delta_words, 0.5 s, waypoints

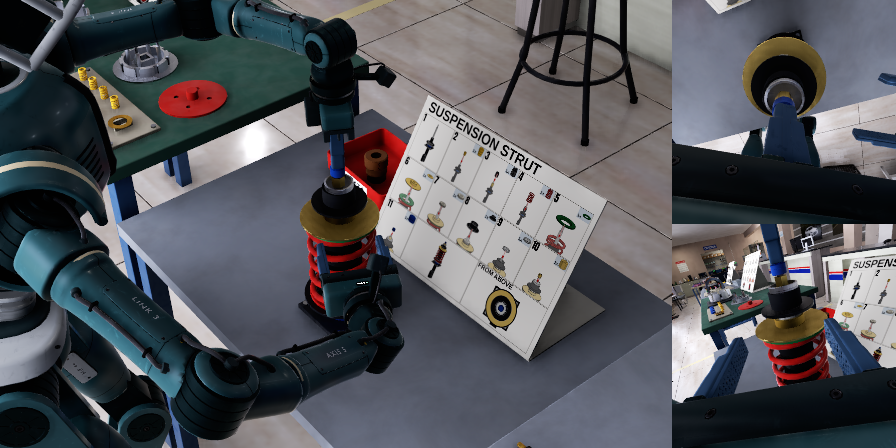R -22 1027 1218, -16 -1 99, 99 -1 16, 80. L -39 953 1350, 1 100 1, 11 1 -99, 0. Base. Camera 2022, -3 63 78, 100 4 0

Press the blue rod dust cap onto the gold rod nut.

R right 2 down 1 tipaway 0 L down 2 tipleft 1
